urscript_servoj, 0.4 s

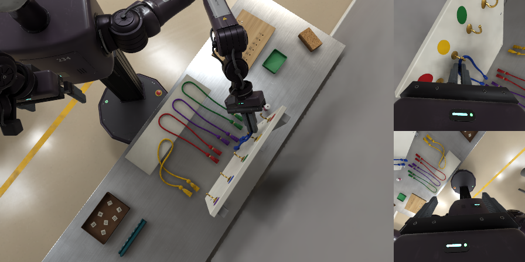R joints 154 4 -115 78 81 115 -38, 303 58 1439, 0 0 -100, 0 -100 0, 110. L joints 101 125 -81 124 -55 -8 -123, 415 557 1212, 79 21 -58, -21 -79 -57, 6. Torso joints 811. Camera 520 354 2022, -16 3 -99, 17 98 0
servoj([2.6962, 0.0738, -2.0069, 1.3614, 1.4104, 2.0083, -0.6588]) # right
rq_move(0) # right
servoj([1.7635, 2.1738, -1.4084, 2.1638, -0.9619, -0.1337, -2.1457]) # left
rq_move(240) # left
set_torso([0.811])

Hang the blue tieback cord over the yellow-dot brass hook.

servoj([1.7662, 2.1806, -1.4124, 2.1604, -0.9507, -0.1207, -2.1576]) # left
rq_move(210) # left
